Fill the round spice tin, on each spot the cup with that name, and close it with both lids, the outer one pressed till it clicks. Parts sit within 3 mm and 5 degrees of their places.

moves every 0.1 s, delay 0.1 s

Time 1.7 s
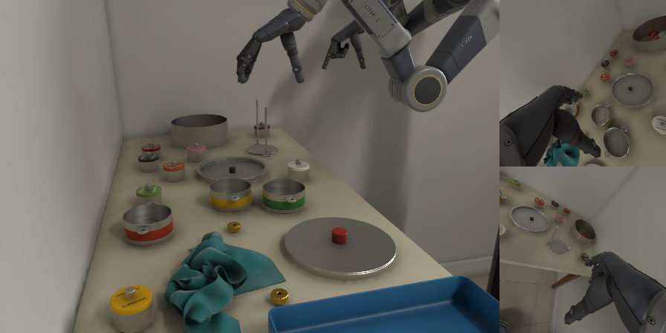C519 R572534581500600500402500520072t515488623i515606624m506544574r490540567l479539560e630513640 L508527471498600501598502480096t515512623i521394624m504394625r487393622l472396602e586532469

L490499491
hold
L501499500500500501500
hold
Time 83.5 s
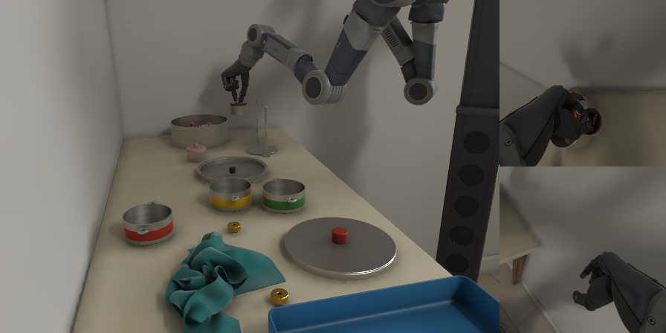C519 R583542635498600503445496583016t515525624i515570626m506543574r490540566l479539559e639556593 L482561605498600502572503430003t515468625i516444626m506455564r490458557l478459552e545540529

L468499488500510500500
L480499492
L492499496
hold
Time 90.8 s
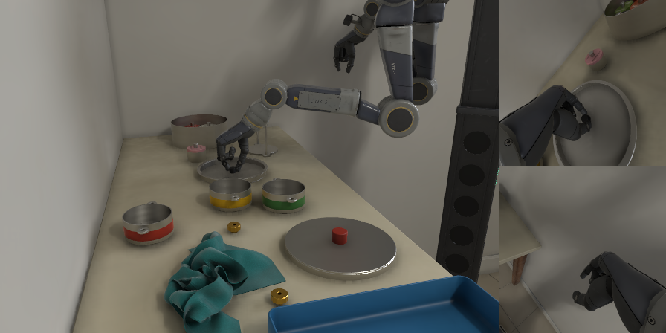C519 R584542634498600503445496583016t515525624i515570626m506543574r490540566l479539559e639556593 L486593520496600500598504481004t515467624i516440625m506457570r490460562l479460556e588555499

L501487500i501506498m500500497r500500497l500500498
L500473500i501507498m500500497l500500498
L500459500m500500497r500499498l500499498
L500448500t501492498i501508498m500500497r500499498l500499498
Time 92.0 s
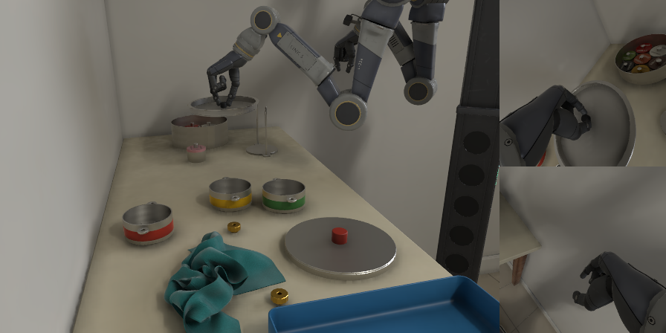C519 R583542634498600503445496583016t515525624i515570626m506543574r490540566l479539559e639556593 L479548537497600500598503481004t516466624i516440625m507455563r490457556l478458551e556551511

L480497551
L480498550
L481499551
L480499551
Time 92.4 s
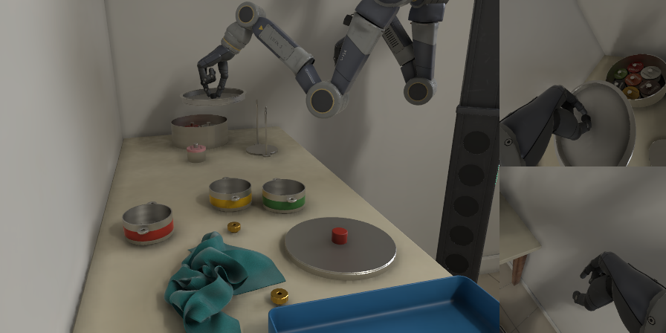C519 R583542634498600503445496583016t515525624i515570626m506543574r490540566l479539559e639556593 L471547556497600500598503481004t516467624i517440625m507455563r490457556l478458551e548546517

L480499551
L480499550
L481499550
L481502549
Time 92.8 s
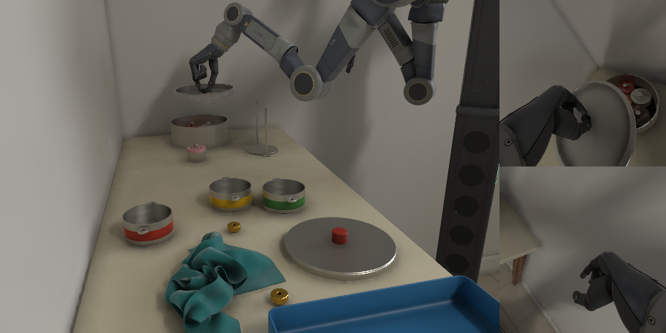C519 R583542635498600503445496583016t515525624i515570626m506543574r490540566l479539559e639556593 L463547579497600500598503481004t516467624i517440625m507455563r490457556l478458551e539537528

L483515544
L486529535
L492541521
L497544508
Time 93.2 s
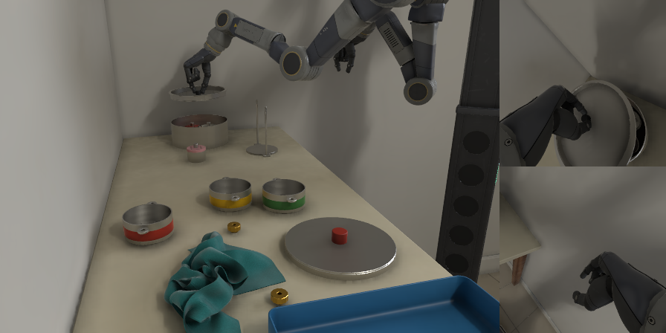C519 R584542635498600503445496583016t515525624i515570626m506543574r490540566l479539559e639556593 L455556600497600500598503481004t516467624i517440625m507455563r490457556l478458551e535526538

L500536501
L501522499
L501510499
L501503499
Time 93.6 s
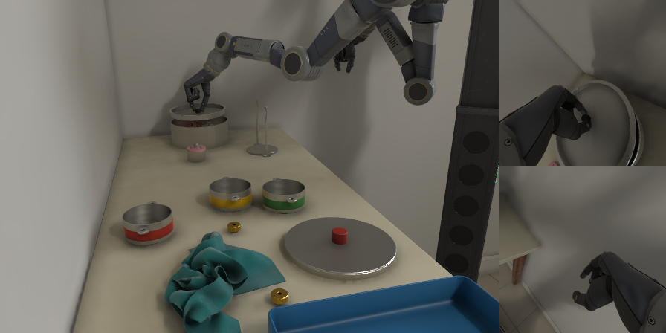C519 R584542634498600503445496583016t515525624i515570626m506543574r490540566l479539559e639556593 L454569601497600500598503481004t516467624i517440625m507455563r490457556l478458551e536528538

hold
hold
hold
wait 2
L501499498
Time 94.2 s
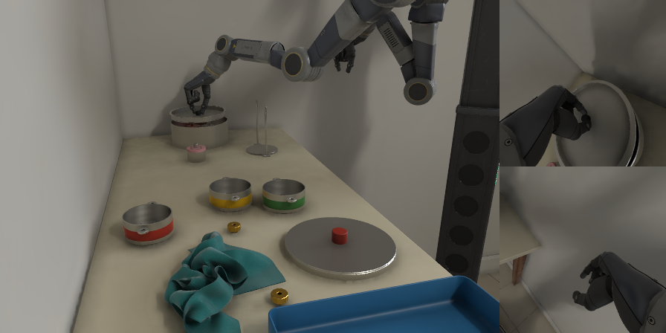C519 R584542635498600503445496583016t515525624i515570626m506543574r490540566l479539559e639556593 L454570601496600501598504481004t516467624i517440625m507455563r490457556l478458551e536528538

hold
hold
L502498499
hold
L501499499t503484494
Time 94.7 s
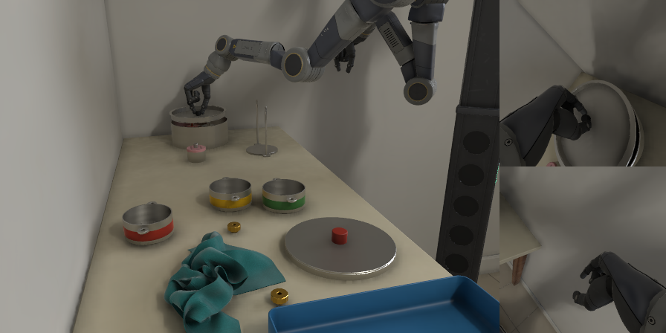C519 R584542635498600503445496583016t515525624i515570626m506543574r490540566l479539559e639556593 L454570601496600501598504481004t516467624i517440625m507455563r490457556l478458551e536528537

L501504499
L502509498
L502511498
L502511499
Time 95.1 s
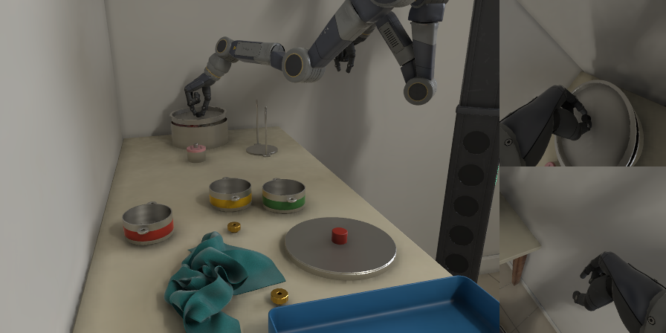C519 R584542635498600503445496583016t515525624i515570626m506543574r490540566l479539559e639556593 L455573600496600501598504481004t517467624i517440625m507455563r490457556l478458551e537529537

L502511499
L501510499
L501506499
hold
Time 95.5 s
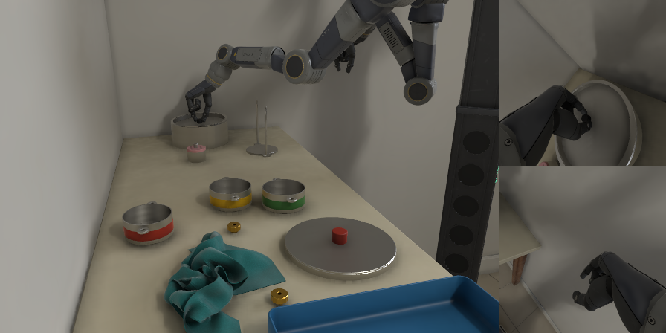C519 R584542635498600503445496583016t515525624i515570626m506543574r490540566l479539559e639556593 L455577600497600500598503481004t517467624i517440625m507455563r490457556l478458551e537529537

L501499499
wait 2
L501499499500499500500t501492498i501508498
L501498499500498500500t500499500i500500501
L501498499500498500500t500501500i500499500
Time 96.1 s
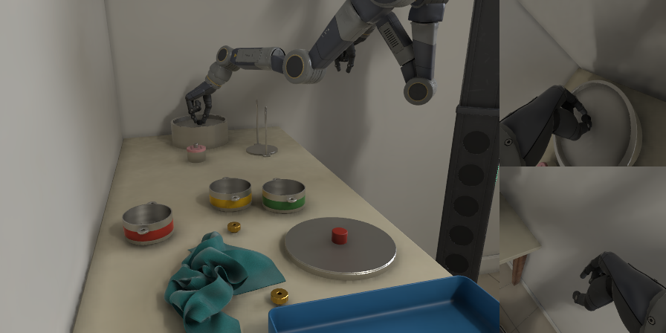C519 R584542635498600503445496583016t515525624i515570626m506543574r490540566l479539559e639556593 L455578600496600501598504481004t517467624i517440625m507455563r490457556l478458551e537529537

L501497499500498500500t500502499i500498499
L502488498t500504500i500497499
L503478494500499500500t500508500i500492500m500500502r500501502l500501501
L508482476500496500500t499513500i499486500m500500506r500504503l501502505
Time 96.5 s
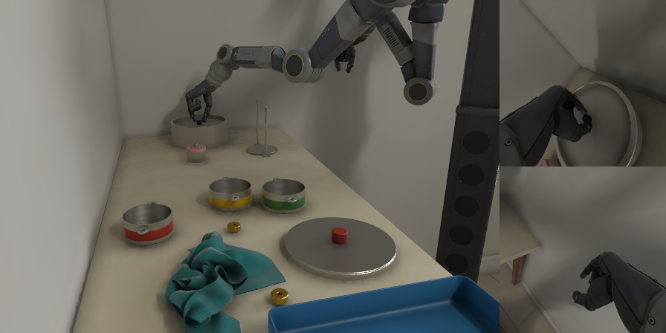C519 R584542635498600503445496583016t515525624i515570626m506543574r490540566l479539559e639556593 L455574600496600500599504484010t517471624i516436625m507455563r490457556l478458551e537529537

L513490458500492500500i499489500m500502507r500501505l500501503
L515497448500490500500m500501507r500501503l501502503
L516499447500489500500t499502500m500500505r500499505l501502503
L516500446499487500500
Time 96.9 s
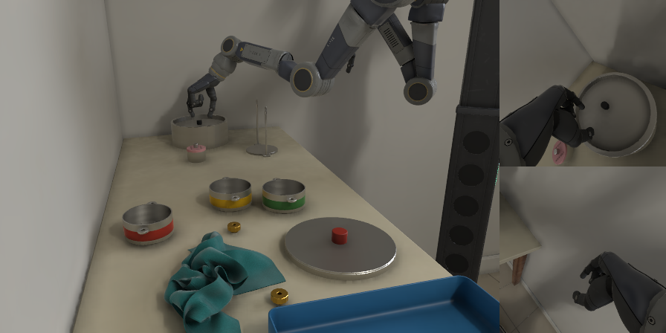C519 R584542635498600503445496583016t515525624i515570626m506543574r490540566l479539559e639556593 L459570586496600501600504493026t516482624i516424625m507457570r490459560l478460555e542538529

L516500447499487500500m500500502l500500502
L516500447500487499500r500500502l500500501
L516500447500486499500l500500501
L516500447499485500500l500500501
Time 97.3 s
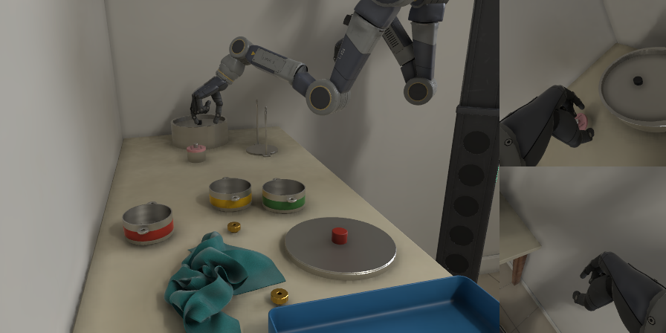C519 R584542635498600503445496583016t515525624i515570626m506543574r490540566l479539559e639556593 L466570560496600500599504515027t515482624i515424625m507457574r490459565l479462558e554549517

L516501446499485500500r500501501
L516500447500485499500
L516500448500485499500
L516500448499485500500
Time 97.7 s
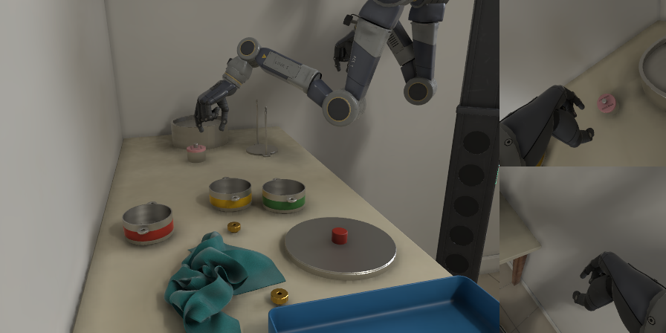C519 R584542634498600503445496583016t515525624i515570626m506543574r490540566l479539559e639556593 L471570540496600499594504534027t515482624i515424625m507457574r490460566l478462559e560552512

L516500448499485500500
L516499448500484500500
L516499448500484500500
L515500448499484500500
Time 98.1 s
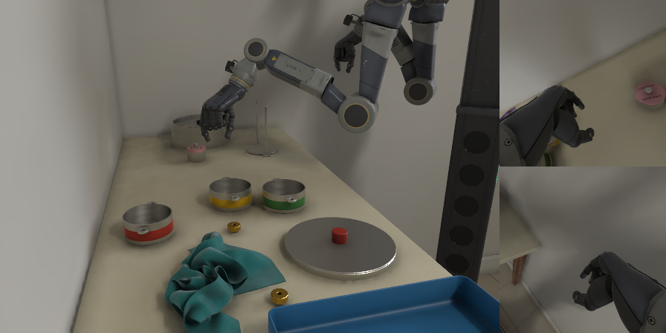C519 R584542634498600503445496583016t515525624i515570626m506543574r490540566l479539559e639556593 L478570514497600498582504557027t515482624i515424625m507457574r490460566l478462559e570555506

L516500448499484500500
L517500449500484500500
L517499449500484500500
L519499449500484500500
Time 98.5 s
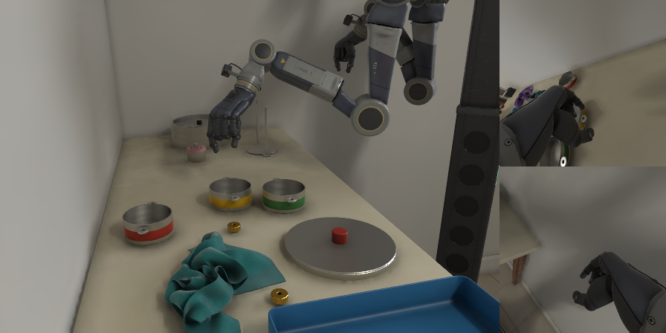C519 R584542634498600503445496583016t515525624i515570626m506543574r490540566l479539559e639556593 L485570491497600497566504575027t515482624i515424625m507457574r490460566l478462559e574555503

L521499450500484500500
L523500451499484499500
L525499452499485500500
L527499453500485500500
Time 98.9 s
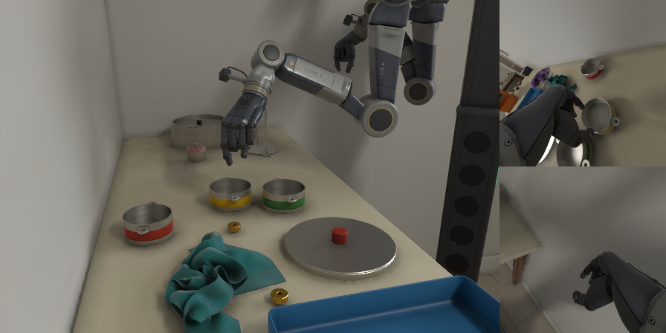C519 R584542634498600503445496583016t515525624i515570626m506543574r490540566l479539559e639556593 L493570469498600497546504589027t515482624i515424625m507457574r490460566l478462559e577556503

L530500455500485500500
L533500457500485500500
L535499459499485500500
L537499461499486500500
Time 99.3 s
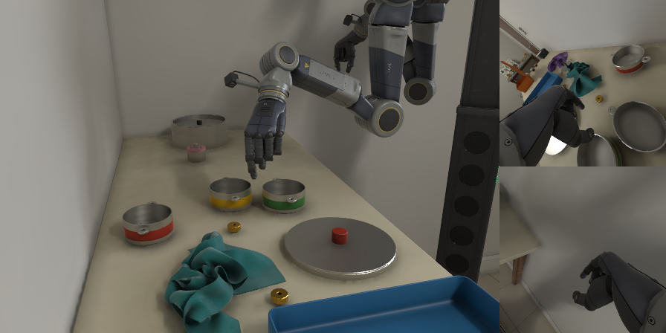C519 R583542634498600503445496583016t515525624i515570626m506543574r490540566l479539559e639556593 L504570452499600497527503596027t515482624i515424625m507457574r490460566l478462559e579556502

L539500462500487500500
L540500464500487500500
L541500465500487500500
L541502465500487500500
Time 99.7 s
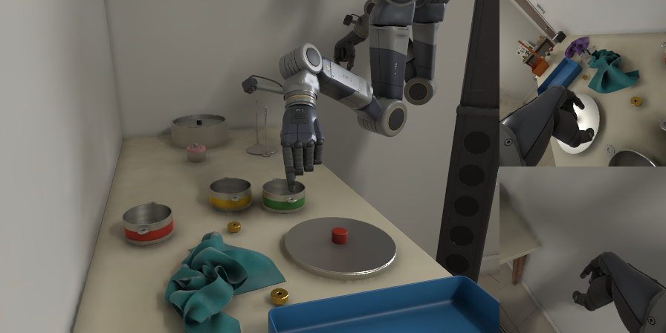C519 R584542634498600503445496583016t515525624i515570626m506543574r490540566l479539559e639556593 L523570433499600497505503600027t515482624i515424625m507457574r490460566l478462559e580556503

L540507467499488500500
L531519474499490499500
L521529483500492499500
L511526491500495500500
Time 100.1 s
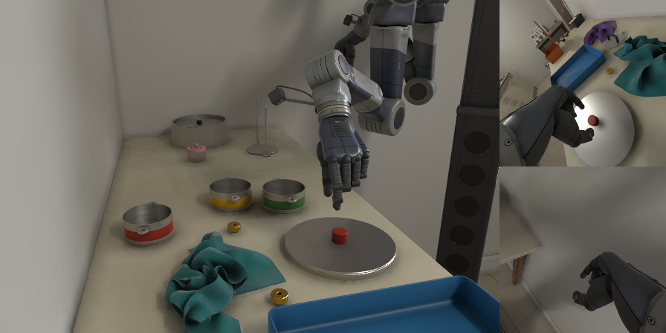C519 R584542634498600503445496583016t515525624i515570626m506543574r490540566l479539559e639556593 L537576420501600497488503599027t515482624i515424625m507457574r490460566l478462559e581556504

L505516497
L501507500499499500500
L500502501
hold
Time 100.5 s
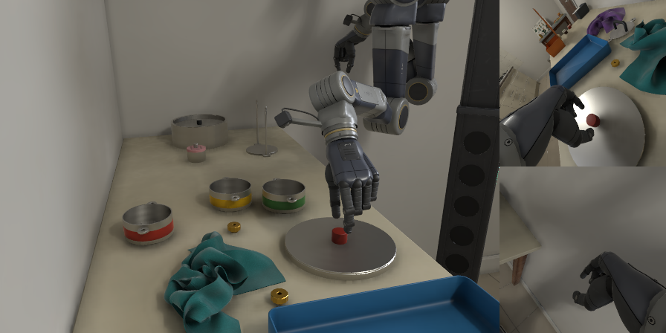C519 R584542634498600503445496583016t515525624i515570626m506543574r490540566l479539559e639556593 L539583418501600496484504599027t515482624i515424625m507457574r490460566l478462559e583556504

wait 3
L501500500
L501500501
hold
L501500500
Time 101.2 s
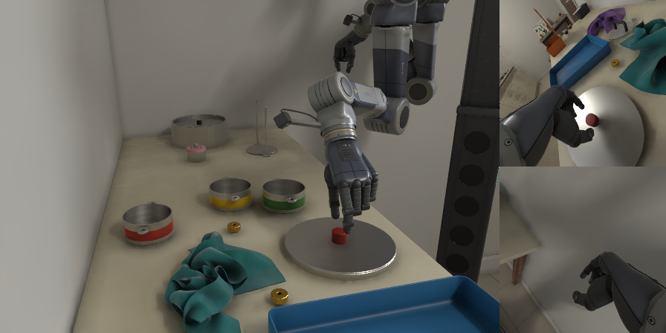C519 R583542634498600503445496583016t515525624i515570626m506543574r490540566l479539559e639556593 L539583419501600496484504599027t515482624i515424625m507457574r490460566l478462559e584556504

hold
hold
L500508499t500495500i499505500
L499517499
L500516499i500505500
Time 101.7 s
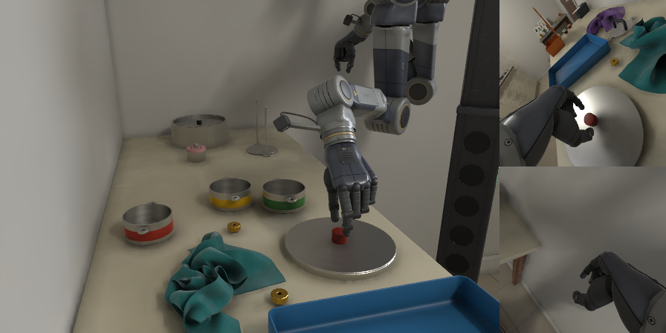C519 R584542634498600503445496583016t515525624i515570626m506543574r490540566l479539559e639556593 L538587418501600496484504599022t515479624i515427625m507457574r490460566l478462559e584556504

L501511500t500497500i500505500
Lt500497500i500505500
L501501500t500497500i500505500
Lt500497500i500505500
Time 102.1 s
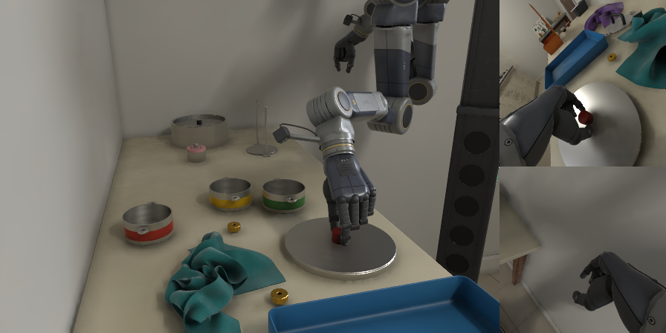C519 R584542634498600503445496583016t515525624i515570626m506543574r490540566l479539559e639556593 L538590418501600496484504599017t515476624i515432626m507457574r490460566l478461559e585556504

Lt500496500i500501500
hold
Li501506499
Lt501490497i502515496m500500498r500500498l501499499
Lt501482495i503522493m500500497r500500497l501499497
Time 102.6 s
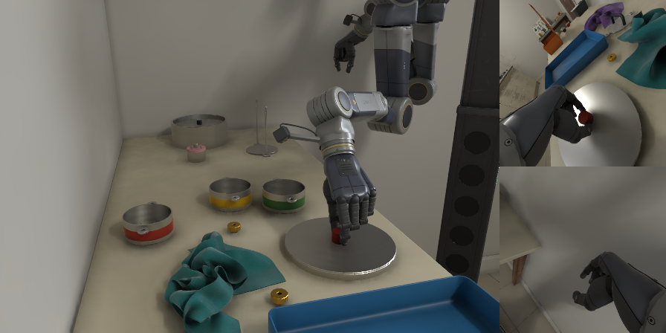C519 R584542634498600503445496583016t515525624i515570626m506543574r490540566l479539559e639556593 L538589418501600496484504599013t515474624i515434626m507457574r490460566l478462559e585556505

Lt502480493i504521492m500500497r500500497
Lt502479493i504521492m500500497r500500497l501500497
L501497500m500500497r500500497
L501487500m500500497r500500497l500500498
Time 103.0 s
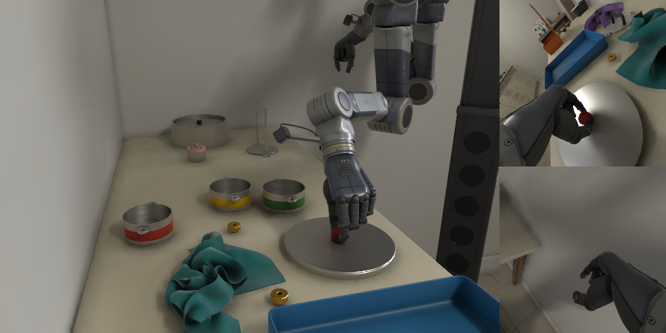C519 R583542634498600503445496583016t515525624i515570626m506543574r490540566l479539559e639556593 L538590418501600496484504599011t516473624i517437625m507457570r490460562l479461555e585556504

L501474500t502479494m500500497r500500497l500500498
L501460500500502500500
L501449500500505500500m500500497r500499497l500499498
L501444500500507500500
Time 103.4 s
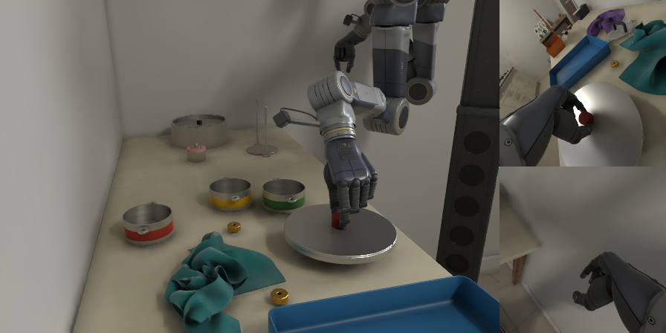C519 R583542634498600503445496583016t515525624i515570626m506543574r490540566l479539559e639556593 L538577418501600496487504599012t515473624i517437625m507457567r490460559l479461553e579556503

L499445501500508500500
L493448507500509500500i502520493m500499498r499499499l500499499
L485452514500510500500
L475463523500510500500
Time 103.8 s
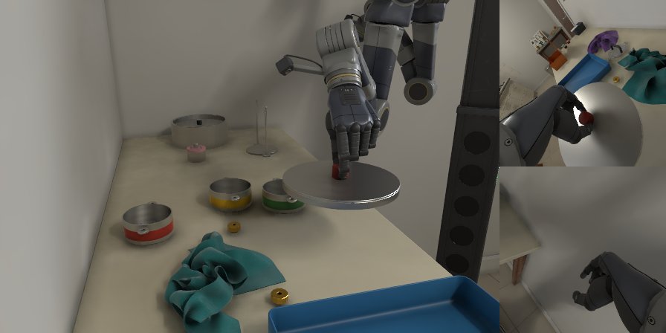C519 R583542634498600503445496583016t515525624i515570626m506543574r490540566l479539559e639556593 L536553420500600496499504600012t515473624i516437625m507456564r490459557l478459551e564554499

L466475531500511500500m500499499r500498499e485496497
L462486535500511500500
L461493536501511500500
L461497537501511500500
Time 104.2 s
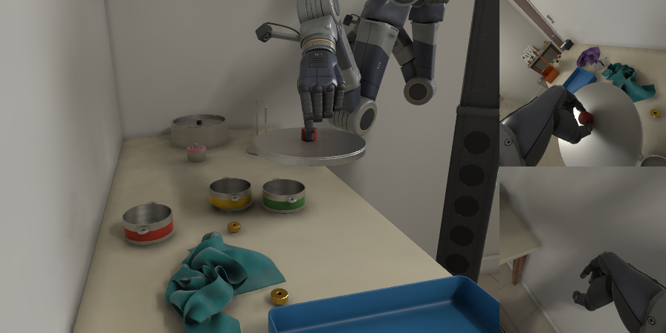C519 R583542634498600503445496583016t515525624i515570626m506543574r490540566l479539559e639556593 L521544434500600495515505599012t516473624i515436625m507455563r490457556l478459551e560553499

L462499537500511500500
L464499539500512500500
L467499542501512500500
L470499545501512501500
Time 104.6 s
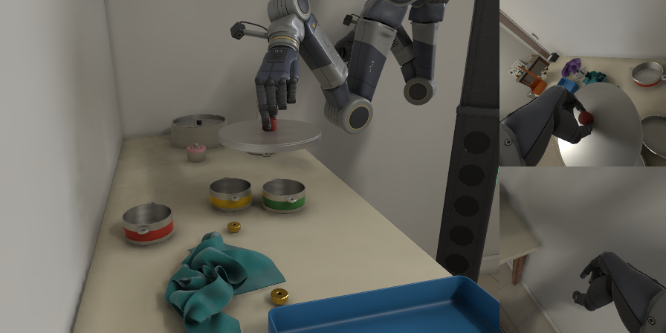C519 R583542634498600503445496583016t515525624i515570626m506543574r490540566l479539559e639556593 L507544449500600496530504595012t516473624i515436625m507455562r490457556l478459551e559552502

L472499546500512501500
L474498547500512500500
L476498548501513500500
L479499550501513500500
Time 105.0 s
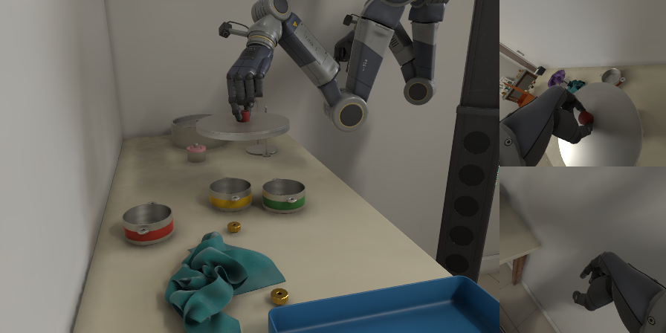C519 R583542634498600503445496583016t515525624i515570626m506543574r490540566l479539559e639556593 L494544469499600496547504588012t516473624i515436625m507455562r490457556l478459551e558552505

L480499550501513501500
L482499550500513501500
L483499551500513500500
L484498552501513500500
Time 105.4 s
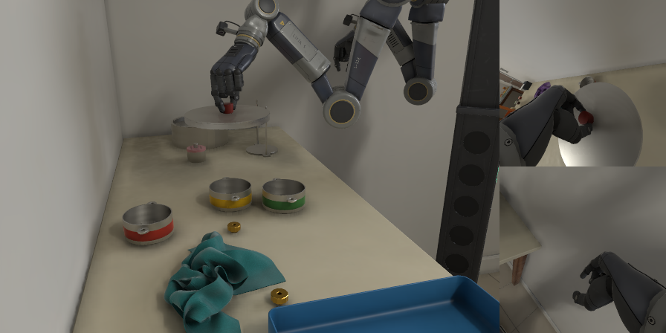C519 R583542634498600503445496583016t515525624i515570626m506543574r490540566l479539559e639556593 L484544494498600496565504576012t516473624i515436625m507455562r490457556l478459551e555550511

L485498552501513500500
L486498552500512500500
L486499552500512501500
L486499552501513501500
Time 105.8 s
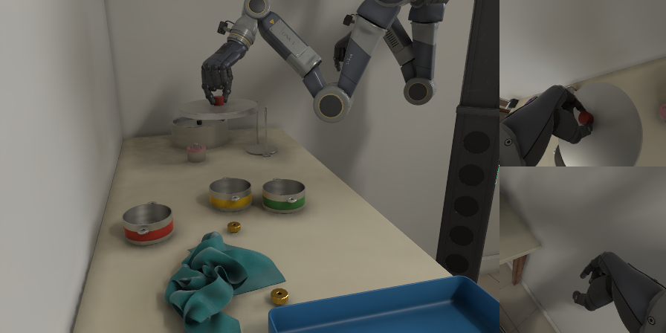C519 R583542634498600503445496583016t515525624i515570626m506543574r490540566l479539559e639556593 L477544518498600497578504562012t516473624i515436625m507455562r490457556l478459551e551548516

L486499551501513500500
L485498551501512500500
L485498552501512500500
L485499552500512501500
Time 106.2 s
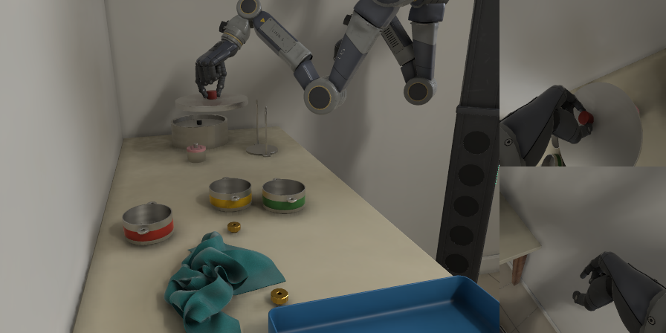C519 R583542634498600503445496583016t515525624i515570626m506543574r490540566l479539559e639556593 L471544541497600498588503547012t516473624i515436625m507455562r490457556l478459551e546543523

L486499551500512501500
L486498551501511500500
L486498551501511500500
L485498552501511501500
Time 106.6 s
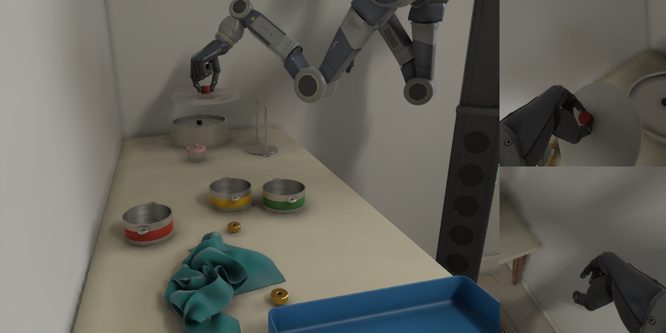C519 R583542634498600503445496583016t515525624i515570626m506543574r490540566l479539559e639556593 L465544561497600498595503532012t516473624i515436625m507455562r490457556l478459551e543538530

L485499551501511501500
L485499551501511500500
L486501550500510500500
L488514543500509501500
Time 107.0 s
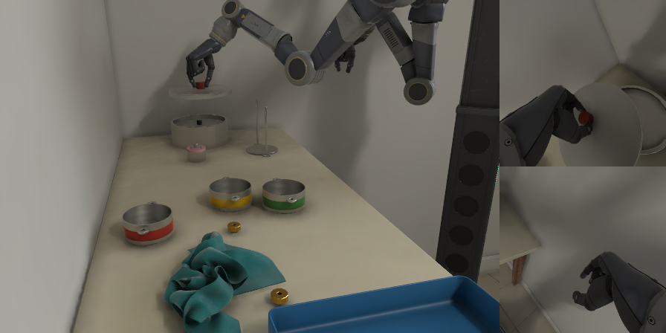C519 R584542635498600503445496583016t515525624i515570626m506543574r490540566l479539559e639556593 L459544584497600499599503516012t516473624i515436625m507455562r490457556l478459551e537528539

L490530534501509501500
L494541520501509501500
L498543508501508501500
L500534500501505500500
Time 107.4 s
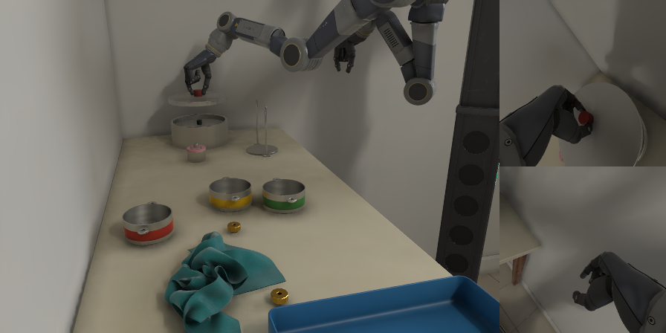C519 R584542635498600503445496583016t515525624i515570626m506543574r490540566l479539559e639556593 L455558600497600499600503501012t516473624i515436625m507455562r490457556l478459551e536523543

L500521497
L500508498
L501503499
L501499499
